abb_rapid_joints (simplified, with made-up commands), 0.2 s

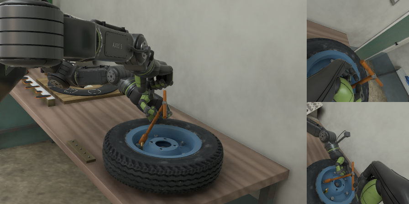R joints 112 49 -116 117 92 -21 8, 463 -55 279, 16 27 -95, 47 83 31, 0, tips 21 44 81, 17 48 125, 6 44 75, -10 40 66, -22 39 60. L joints 24 36 -38 112 47 -40 97, 495 31 184, 9 -97 -23, -91 -17 37, 2, tips 17 -34 106, 18 -57 109, 6 -45 63, -10 -43 56, -22 -41 51. Torso joints 468. Base. Camera 381 -992 607, 9 93 -34, 100 -7 7
T_ROB_R: MoveAbsJ [111.9,49.1,-115.5,116.8,92.1,-21.1,7.8], v10, fine, tool0;
T_ROB_R: g_MoveTo 0.0;
T_ROB_R: Set_thumb [21.4,44.4,80.5];
T_ROB_R: Set_index [17.5,48.0,124.6];
T_ROB_R: Set_middle [5.8,43.7,74.6];
T_ROB_R: Set_ring [-9.9,39.9,65.8];
T_ROB_R: Set_little [-22.2,39.0,59.7];
T_ROB_L: MoveAbsJ [23.9,36.2,-37.9,112.1,47.3,-39.6,96.7], v10, fine, tool0;
T_ROB_L: g_MoveTo 1.8;
T_ROB_L: Set_thumb [17.5,-34.0,106.2];
T_ROB_L: Set_index [18.4,-56.9,108.5];
T_ROB_L: Set_middle [6.3,-44.6,62.6];
T_ROB_L: Set_ring [-10.0,-42.6,56.0];
T_ROB_L: Set_little [-21.7,-41.4,50.8];
Set_torso [468.1];
Set_base [0.0,0.0,0.0];

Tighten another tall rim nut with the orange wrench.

T_ROB_R: MoveAbsJ [111.9,49.1,-115.5,116.9,92.0,-21.1,7.9], v10, fine, tool0;
T_ROB_R: Set_thumb [21.9,44.1,80.6];
T_ROB_R: Set_index [17.5,47.9,124.7];
T_ROB_R: Set_middle [5.7,43.3,75.0];
T_ROB_R: Set_ring [-9.5,40.1,65.9];
T_ROB_R: Set_little [-22.1,39.1,59.5];
T_ROB_L: MoveAbsJ [23.9,36.2,-37.9,112.2,47.4,-39.7,96.8], v10, fine, tool0;
T_ROB_L: g_MoveTo 0.0;
T_ROB_L: Set_thumb [18.2,-38.2,103.4];
T_ROB_L: Set_index [19.3,-50.4,104.3];
T_ROB_L: Set_middle [6.3,-44.7,62.6];
T_ROB_L: Set_ring [-10.5,-42.1,56.3];
T_ROB_L: Set_little [-21.3,-41.5,50.8];
Set_base [-0.1,0.1,0.0];
